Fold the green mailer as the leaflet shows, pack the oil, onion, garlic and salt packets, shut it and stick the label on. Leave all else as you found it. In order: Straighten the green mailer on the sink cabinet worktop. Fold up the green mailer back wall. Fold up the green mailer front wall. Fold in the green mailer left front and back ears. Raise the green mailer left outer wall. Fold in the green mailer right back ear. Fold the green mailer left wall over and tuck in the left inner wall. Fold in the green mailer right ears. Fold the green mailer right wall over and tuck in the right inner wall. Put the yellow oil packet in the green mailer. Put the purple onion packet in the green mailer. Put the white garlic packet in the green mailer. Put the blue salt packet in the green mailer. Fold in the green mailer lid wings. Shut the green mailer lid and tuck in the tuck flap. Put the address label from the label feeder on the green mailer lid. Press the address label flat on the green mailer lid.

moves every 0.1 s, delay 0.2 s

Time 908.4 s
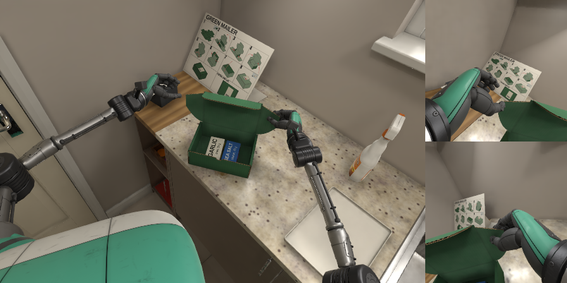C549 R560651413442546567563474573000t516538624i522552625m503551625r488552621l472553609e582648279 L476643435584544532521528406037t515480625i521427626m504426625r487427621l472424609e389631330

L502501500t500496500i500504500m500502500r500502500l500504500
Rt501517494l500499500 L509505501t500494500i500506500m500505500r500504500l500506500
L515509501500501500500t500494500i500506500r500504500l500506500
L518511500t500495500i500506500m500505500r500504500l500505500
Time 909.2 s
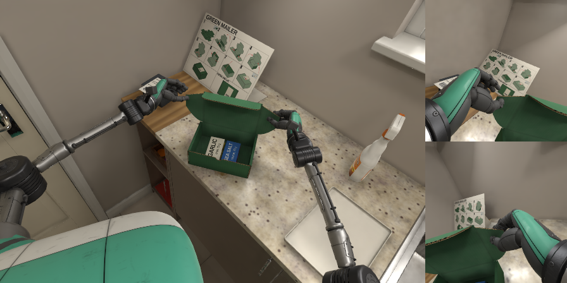C549 R560651413442546567563474573000t516538624i521552625m504551625r488552621l472551609e582648279 L485649434584545532520528406020t515471625i521437626m504434625r487433621l472433609e396637332

L509505497t499495500i500507500m500505500r500504500l500504500
L504503499t499495499i500507499m500505500r500504500l500505500
L501501499t500495499i500505499m500505500r500504500l500504500
Lt500500499i500502499m500505500r500504500l500505500
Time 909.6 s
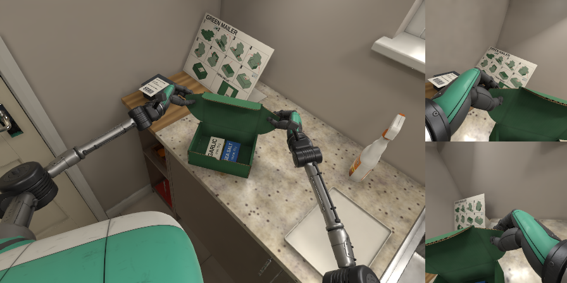C549 R560651413442546567563474573000t515538624i520552625m503550625r488552621l472550609e582648279 L490652433584545532520529406007t515465625i521444626m504441625r487438621l472439609e399640331

Lm500505500r500504500l500505500
Lm500505500r500504500l500504500
R499499500500501500500 L501500500500499500500t500493499i500504499m500500499r500508500l500505500e500499501
R498500499501505500500 L501500497500495500500t501487497i499507498m500500499r500507500
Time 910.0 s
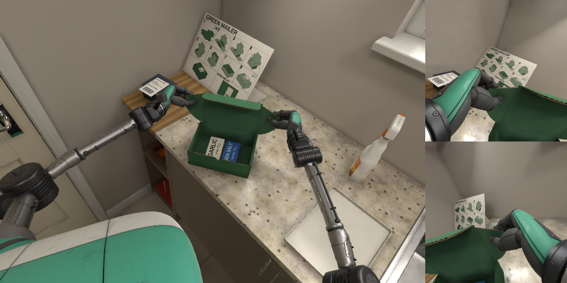C549 R560651412442546567563474573000t515538624i520552625m503550625r488552621l472550609e582648279 L490652432584545532520529406004t515465624i521446626m504446625r487443621l472445609e399641331

R496500498501510500500 L500500495500490500500t501482494i499510496m501502498
R496499497501513499500 L500500494500487500500r501503499
R497500497501514499500 L500499494500486500500i500510496r501504498l500501500
R497500497501514500500i500492496r500500501 L501499495500487499500m500503499
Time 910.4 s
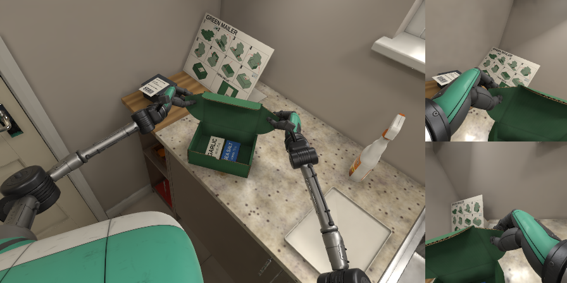C549 R560651412447545571568473568000t515538624i520552625m503550625r488552621l472550609e579653278 L490652432581545538527529408001t515463624i521447625m504447625r487448622l472449609e399644330

R497500497500514500500 L501499495500487499500i499509497
R497499497500514500500 L501499494499486499500
R496499496500514501500i499492497r500497499 L502499493499486499500
R495499496499513501500 L502499493498487499500
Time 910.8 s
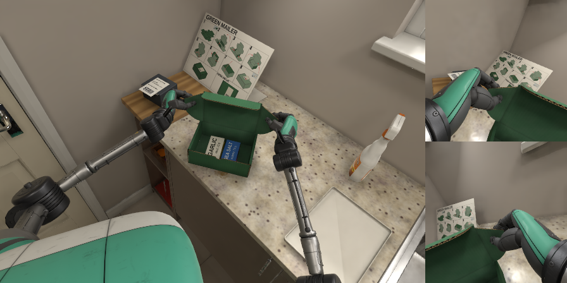C549 R559651411464546581581472551000t515538624i521552625m503551626r487553622l472550609e566664279 L490652429571545554546528416000t515463624i521448625m504448625r487448622l472450609e405652328

R495499496498513501500e482505505 L502499493498487499500e515503502
R494499495498513502500e482503506 L503499493497487499500
R494499495498513503500e482502507 L504499493496488499500
R493499495497512505500e488499509 L504499493494489497500
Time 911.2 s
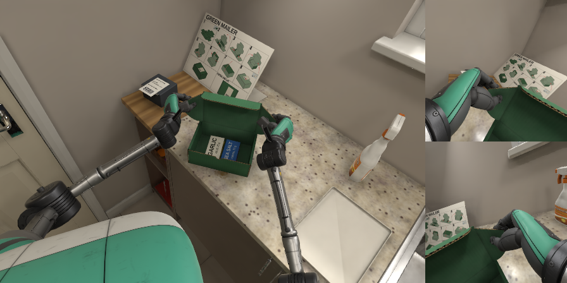C549 R558651410479547586590475535000t515538624i520552625m503551626r487553622l472550609e558667281 L491652427560546565562525425000t515463624i521448625m504448625r487448622l472450609e411654328

R492499496496510506500i500493497r501496498e495494510 L505499493493490496500
R492499496495508508500e498491511 L506499493493492494500
R491499497495507510500e500490511 L506499494492493493500r501506497l501501500
R491499498496505511500e502489510 L507499494491495492500
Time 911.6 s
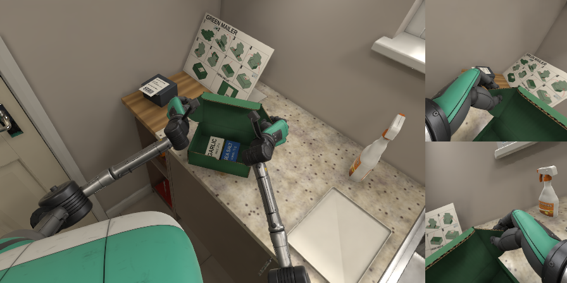C549 R555651408490549586596484521000t515538624i521551625m503551626r487553622l472550609e555665285 L492652424551550570574516434000t515462624i521449625m504448625r487448622l472450609e418655328

R492499498496503512500e503490508 L507499495492497490500
R493499498497502513500e504491507 L507499496493498489500
R492500499499503512500e504493505 L507500495494498489500
R492500499501505511500m501492496r500499500e499496504 L507500495496496490500
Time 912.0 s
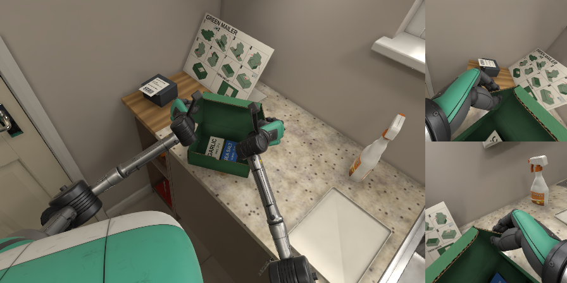C549 R552651407487552584599502514000t515538624i521551625m503551625r487551621l472550609e557661288 L494652422553552567579498439000t515462624i521449625m504448624r487449622l472451609e423655329

R491500498503507510500e496498504 L508500495499493490500r501503499
R490501497505507509500e497499502 L508502493501492490500
R489502496506507507500e496503499 L508503491503493490500
R488504494509506505500e495509494 L507504489506495491500
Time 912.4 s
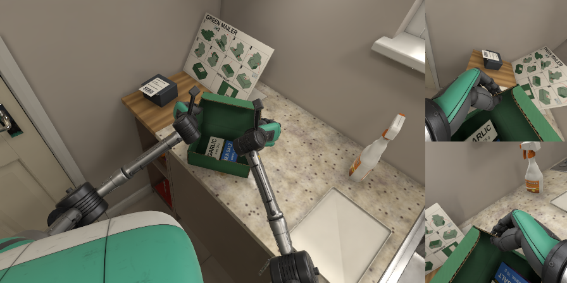C549 R549651406487547587598517506000t515537625i521551625m503551625r487551621l472550609e556660290 L497653420554547569583484446000t515462624i521449625m504448624r487449621l473451609e428657327

R488507492512504504500 L507507488509496492500
R489508490513502502500 L506508487511498493500
R489509489513500501500 L506509486512500493500t503484495i500508497m500505498r501505497
R489511489514499502500t503517494i499494498r501496498e497519479 L505511485512501493500e493519482
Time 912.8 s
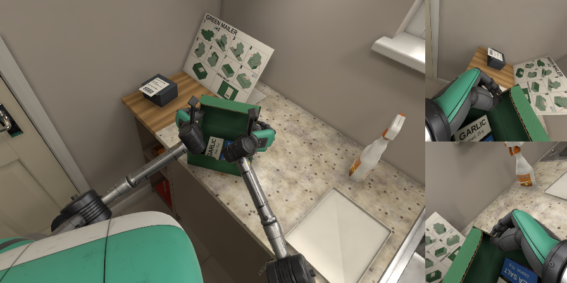C549 R547653404493536593598521499000t514537624i521551625m503554626r487553622l472550609e555663287 L497654417552536577585479452001t515463624i521448625m504446625r487447622l473451609e428661324

R489514488514498502500e497520476 L504514485512502493500e495522477
R490517486512496501500e496520474 L502517484510504494500e494523474
R492519486509495501500e495520472 L501519484508505496500m500507497r501505498e493522474
R494521487507494499500e494518472 L500520486507506498500e492519475
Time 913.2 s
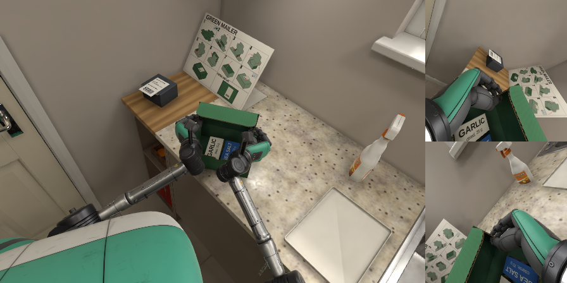C549 R544657398496516599598519501001t514538624i521552625m502555627r487554622l472550609e553673276 L497659410552516584585481451001t515462624i522447626m504445626r488446622l473451609e424671314

R495520488505494498500t504516494m502486493e495515474 L500519488506506500500e492515477
R496514493503495499500t505516494m503484491e498509483 L501513492503505501500t503485495m501509496r500506497e494509486
L503506497
R497503500i499491496m500485492 L504503499
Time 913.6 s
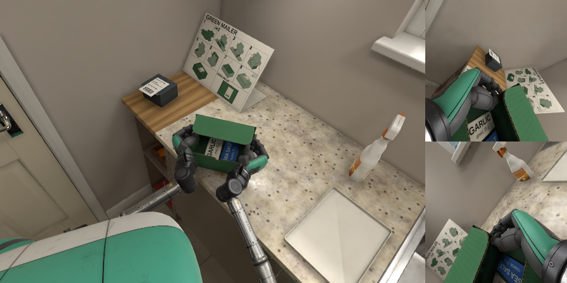C549 R543663393492507599599515507001t514538624i521553626m502556628r487554622l472550609e551678268 L495665406556507583582485445001t515462624i522446626m504444626r488446622l473451609e422676307

Ri499492497m495490496l497501501
Rt502514495i500493497m497490495r501496498 Lt502489496i498508497m500507496r501504498
Rt503512496i500495498 Lt501496499i499503499m500502499r500501500
Rt503510497m501490495 Lt500501500i500499500m500499500r500499500
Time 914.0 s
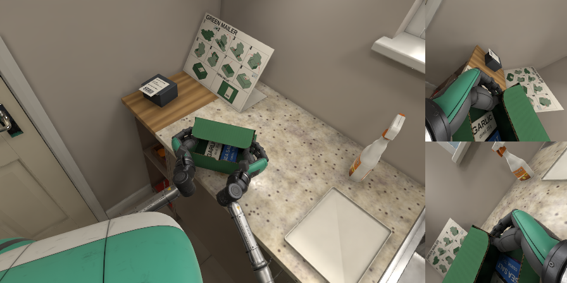C549 R543664393491505599599515508001t515537624i520553625m503555627r487554622l473550609e551679267 L495666405557506582582486444001t515462624i522446626m504445626r487446622l473451609e421677306

Rt502508498i500496499m500491496r500497499l497500500 Lt500501500i501499500r500498500l499499500
Rt502507498r500498499 Lt500502500i500499500m500498500r500498500l499498500
Rl496500500 Lt500502500i500499500m500498500r500498500l499497500
Rt502507498m501492496 Lt500505500i500494499m500494499r500493500l498493501
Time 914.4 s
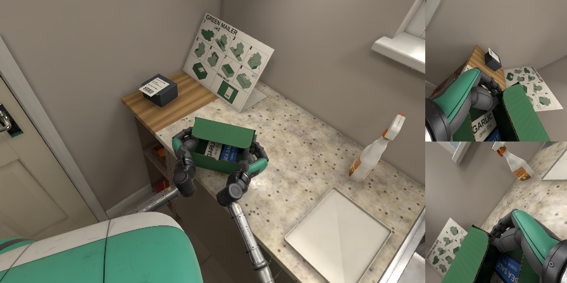C549 R543664393491506599599515508002t515537624i521553626m504555627r488554622l474550609e551679267 L495666405558506582581485444006t515464624i522443627m504443626r487444622l474451609e421677306

Lt500511500i500488498m500489499r500491499l498478500
Ri499497499m501492497l499500500 Lt500515500i499483497m500484498r500487500l497472499
Rt501507499 Lt500518500i498479498m500480499r500483500l499473498
Lt500518500i499483500m500483500r500478500l502475496
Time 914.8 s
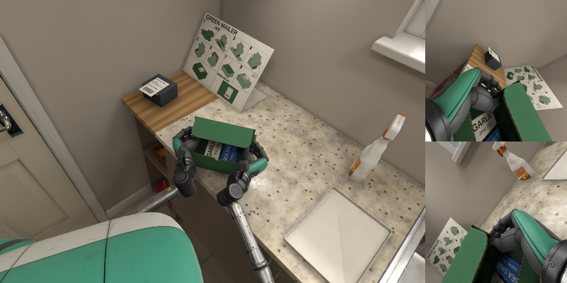C549 R543664393490506599598515509003t516536624i521553626m504555627r488554622l473550609e551679267 L496666404558507581581485443018t515469624i522437626m504436625r487438621l474442610e421677306

Lt500511500i500491501m500491501r501481499l501490499
Lt500505500i500498501r501491499l500500501
Ri500499500 Lr500501500l499503502
Rt500507498 Ll499503502
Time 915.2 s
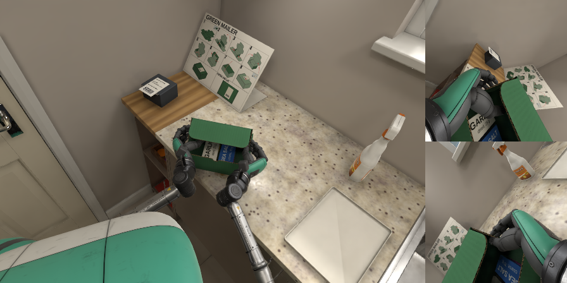C549 R542664393490505599598515509002t516536625i521551625m504553627r488554622l472550609e551679267 L496666405558507581581485443060t515490624i521415625m504415625r487413621l474409607e421677306

Ll499500501
hold
L498499497r500501500
L495498492e499506489
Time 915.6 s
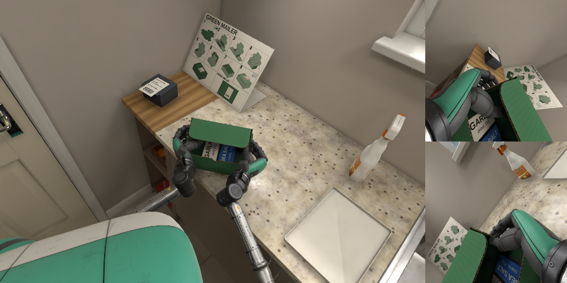C549 R542664393490505599598515509002t516536625i521551625m504553627r488554622l472550609e551679267 L496666405559507581581485443060t515491624i521416625m504415625r487414621l473413609e421677306

L493498487e499509482
L492498482
L489497480
L484496480
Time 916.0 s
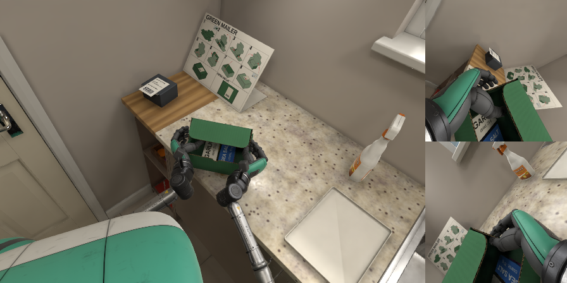C549 R542664393490505599598516510002t516536625i521551625m504553627r488554622l472550609e551679267 L494666401559507581581485443060t515491624i521416625m504415625r487415621l473413609e420679302

L475494482
L469493486500500501500e478505478
L479493492499504506500e482502486
L492493498497508512500e482495502
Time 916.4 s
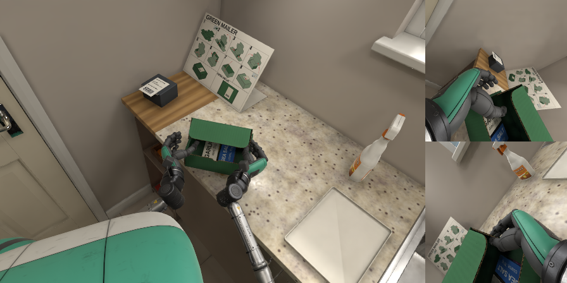C549 R542664393489505599598516510002t516536625i521551625m504553627r488554622l472550609e551679267 L485663392559507581581485443060t515491624i521416625m504415625r488415621l473413609e410682292

L499492501496509515500e481490512
L500492501496510515500
L501492500495510515500
L500491500495510515500
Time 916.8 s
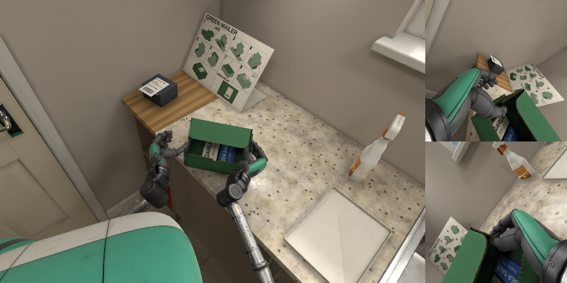C549 R542665393489506599598515510002t516536625i521551625m504553627r488554622l472550609e551679267 L481661391564519574576495435060t515491624i521416625m504415625r488415621l473413609e404680294

L500492500496510515500
L500492500496510515500
L500492500495511515500e485482519
L500492500495511515500e486480519
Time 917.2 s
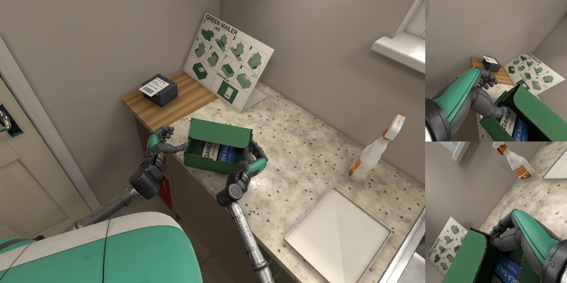C549 R542665393489505599598515510002t516536625i521551625m504553627r488554622l472550609e551679267 L481658390568538563565507425060t515491624i521416625m504415625r488415621l473413609e398674301

L500493500496510515500e489481518
L501492500496510515500e492482517
L501493500495510515500
L501492501495510515500
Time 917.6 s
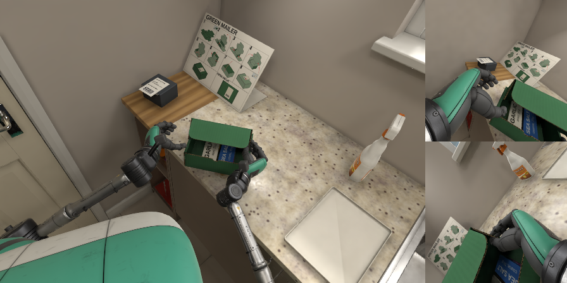C549 R542665393489506599598515510002t516536625i521551625m504553627r488554622l472550609e551679267 L481656389565559548548517414060t515491624i521416625m504415625r487415621l473413609e392665310

L501492501496510516500
L501492500496510516500
Rt500507498i501500500m500494497r500498499 L501493500495510515500
L502493500495510515500
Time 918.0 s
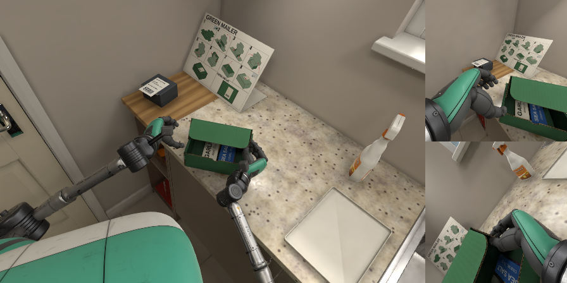C549 R542665393489506599598515510001t516536625i521551625m504553627r488554622l472550609e551679267 L481653389556574536532521408060t515491624i521416625m504415625r488415621l473413609e391659316

L502492500495510515500
L503493500495511515500
L503493500496511515500
L504493500496510515500
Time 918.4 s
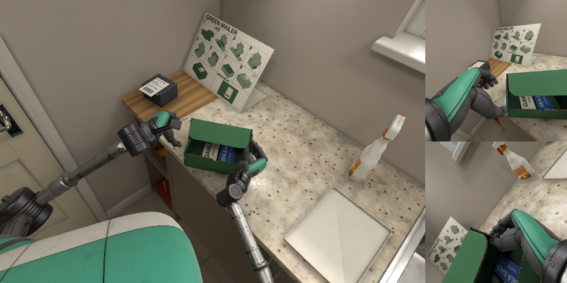C549 R542665393489506599598515510002t515536625i522552626m504553627r487554622l472550609e551679267 L481651388540589522510520402060t515491624i521416625m504415625r488415621l473413609e395651324

L505493500496510515500
L506493501496510515500e511478516
L508493501495510515500e514476516
L512493502496509514500
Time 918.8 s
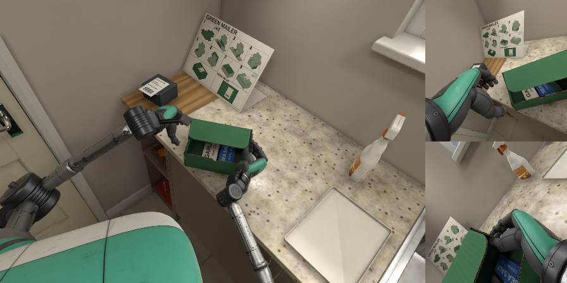C549 R542665393489506599598515510002t515536625i522552626m504553627r487554622l472550609e551679267 L483648388521597512490514402060t515491624i521416625m504415625r488415621l473413609e400643331

L525492506497507511500
L538492511498505508500
L547492514499503504500
L549495514
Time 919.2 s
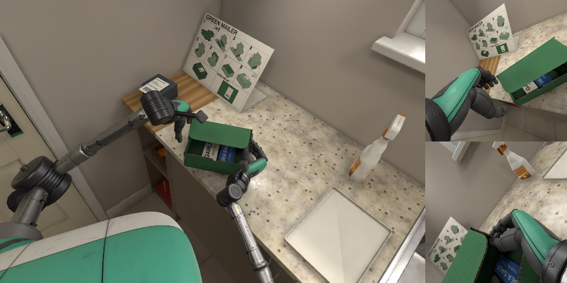C549 R542665393490506599598515510002t515536625i522552626m504553627r487554622l472550609e551679267 L490645389503600505476506403060t515491624i521416625m504415625r488415621l473413609e414635337

L540502510
Ri499498499r500499500 L528509506
L519513504
L513514503
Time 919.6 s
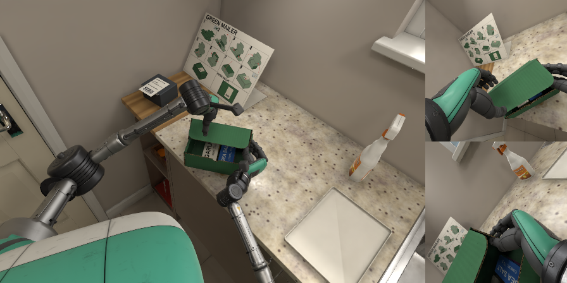C549 R542665393489506599598515510002t515536625i522552626m504553626r487554622l472550609e551679267 L509644394500600504474504403060t515491624i521416625m504415625r488415621l473413609e430632339

L507514502
L502513500
L500508500
hold
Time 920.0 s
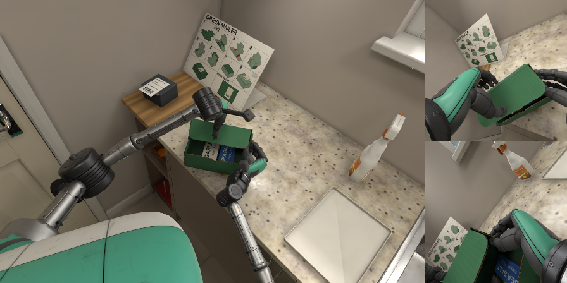C549 R542665393489506599598515510001t515536625i521551625m504553626r487555622l472550609e551679266 L514650395501600505475505403060t515491624i521416625m504415625r488415621l473413609e433634338

hold
Ri500499500r501498499l499501500
Rt500505499m501496498
Rt500502500i500499500m500498500r500499500l500500501
Rt500499500i500501500m500501500r499501500l501500500
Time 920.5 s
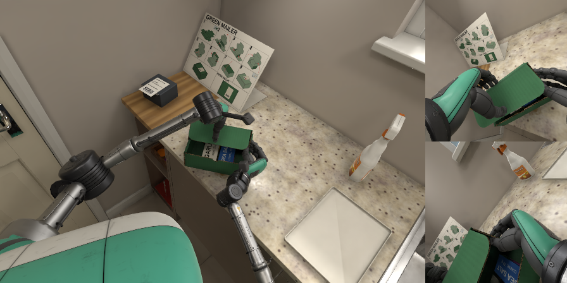C549 R542665393489506599598515510002t515535625i521551625m504553627r488555622l472550609e551679266 L514652395501600505475505403061t515491624i521415625m504415625r488415621l473413609e433634338

Rt500499500i500502500m500501500r499502500l500501500
Rt500498500i500503500m500502500r500502500l500502499 Li500501501
Rt500498500i500503500m500502500r500503500l499503500 Lt500499500
Rt500495500i500507500m500507500r500506500l499507500
Rt501491499i500512500m500513499r500509499l499515501 Li500501500
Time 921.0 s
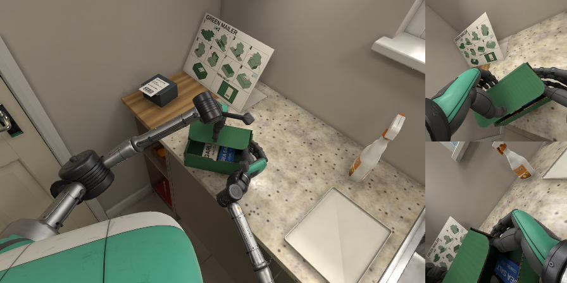C549 R542665393489506599598516510006t514533625i521553625m504556627r487557622l473552609e551679266 L514652395501600505475505403061t515491624i521415626m504415625r488415621l473413609e433634338

Rt501494499i500511500m500510498r500509500
Rt500497499m500505499
Rr500502500l501505500
hold
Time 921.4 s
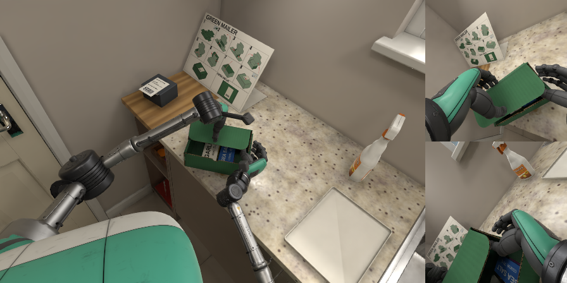C549 R542665393489506599598516510025t515526624i521566625m504567625r487567622l472567610e551679266 L513652395501600505475505403061t515491624i521415626m504415625r488415621l473413609e433634338

Li500501499
hold
R500500499
R500499495 Li500502500
R500498491e495506491
R499497486e491509485
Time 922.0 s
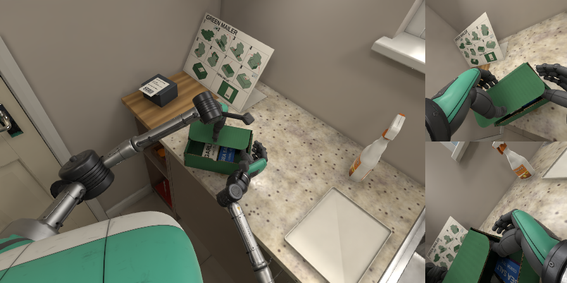C549 R542665392489506599598516510025t515526624i521566625m504567626r487567622l473570609e551679266 L513652395501600505475505403061t515491624i521415625m504415625r488415621l473413609e433634338

R499497481
R501496477
R505496475
R515495473
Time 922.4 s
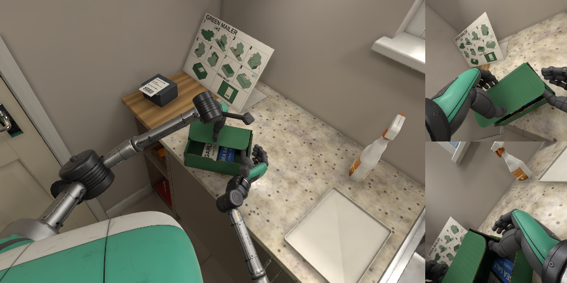C549 R542664387489506599598516510025t515526624i521566625m504567626r487567622l473570609e549682261 L513652395501600505475505403060t515491624i521416625m504415625r488415621l473413609e433634338

R523493473500499499500 L500501500
R519494483498495494500 L501506503497500501500i500501501
R512496495496491489500e532488490 L502511505494500501500
R509497502496489487500e534485495 L502515505492500501500
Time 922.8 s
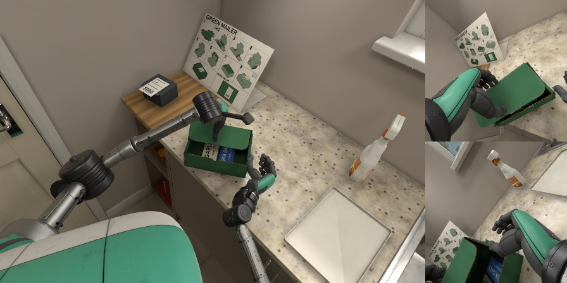C549 R548662374488507599598514511025t515526624i521566625m504567626r487567622l473570609e558682248 L513652395501600505475505403060t515491624i521416625m504415625r488415621l473413609e433634338

R508497503496488487500e533483496 L500516504493500502500
R508497502495488487500 L500510501496500501500i500502500m500501500
R509496501495488487500 L500504500
R508496501495488487500
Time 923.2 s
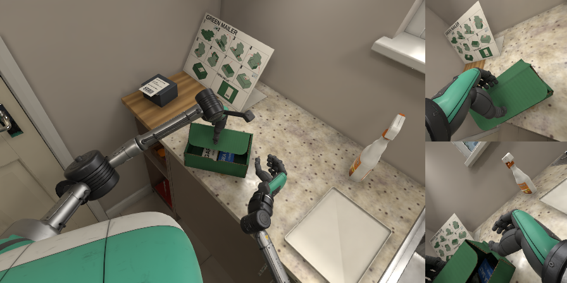C549 R551661374476516596597499525025t515526624i521566625m504567626r487567622l473570609e568677246 L514657396499600495475495403061t515492624i521415626m504415625r488415621l473413609e436634337

R508496502495488487500
R508497502495488486500
R508496502495489486500 Lt500498500i500501499
R508496502495489487500
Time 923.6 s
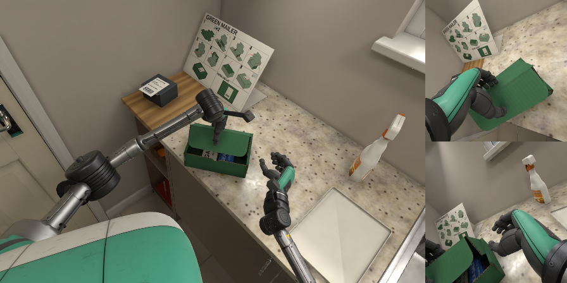C549 R554660374463530588589483543025t515526624i521566625m504567626r487567622l473570609e581667244 L514658396499600494475494403061t515492624i521416626m504415625r488415621l473413609e436634337

R508497502495488487500 Lt500497500
R508497502495488487500
R507496502495488487500
R507496502495488487500 Lt501497500
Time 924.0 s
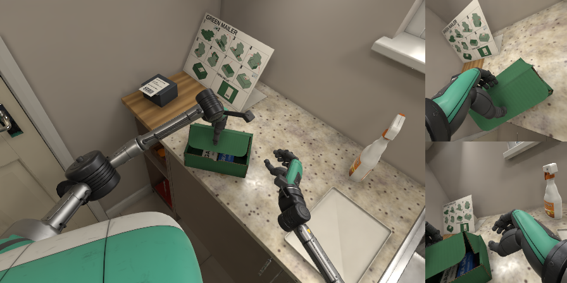C549 R557659375457545578575470559025t515526624i521566625m504567626r487567622l473570609e592655244 L514658396499600494475494403061t515492624i521416625m504415625r488415621l473413609e436634337

R507496502495488487500
R507496502495489487500 Li500501501
R507496501495489487500
R507496501495488487500
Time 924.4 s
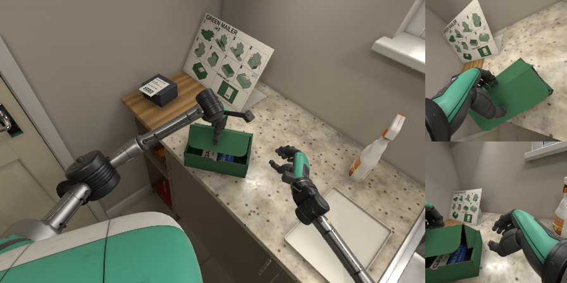C549 R560658375454561564554461575025t515526624i521566625m504567626r487567622l473570609e599639246 L514658396499600494475494403061t515491624i521416625m504415625r488415621l473413609e436634337

R507496502495488487500e506472507 Lt500497500
R507496502495488487500
R507496502495488486500 Lm500502500
R505497502495488486500
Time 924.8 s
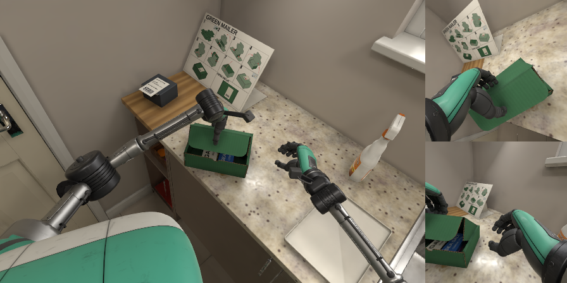C549 R563657375457573553535459584025t515526624i521566625m504567626r487567622l473570609e602630248 L514658396499600494475494403061t515491624i521416626m504415625r488415621l473413609e436634337

R505497502495488487500
R505496502495488487500 Lt500496500
R504496502496488487500 Lm500502499
R504497502496488487500
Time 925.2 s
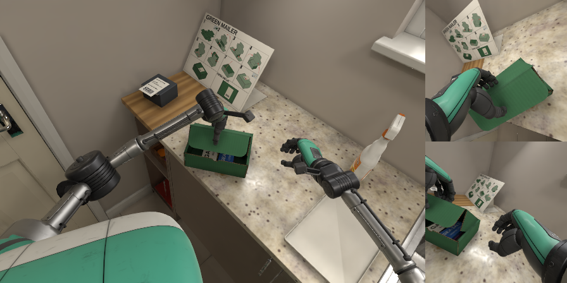C549 R566656375465585540511462592025t515526624i521566625m504567626r487567622l473570609e602624252 L514658396499600494475494403060t515491624i521416626m504415625r488415621l473413609e436634337

R505497502495488486500 Li500501499
R505497502495488486500
R505497502495488487500 Lm500501500
R505497502495488487500
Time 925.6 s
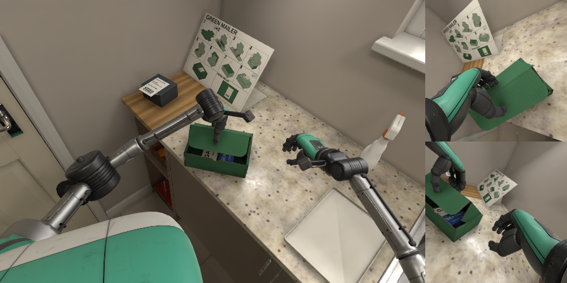C549 R569655376477593527487469594025t515526624i521566625m504567626r487567622l473570609e601622257 L514658396499600494475494403059t515490624i521416625m504416625r488415621l473413609e436634337

R504497502496489488500e495493515 Lm500501501
R503498501498493492500e497494509 Li500500501
R501499500499498497500 Lt501498501
hold
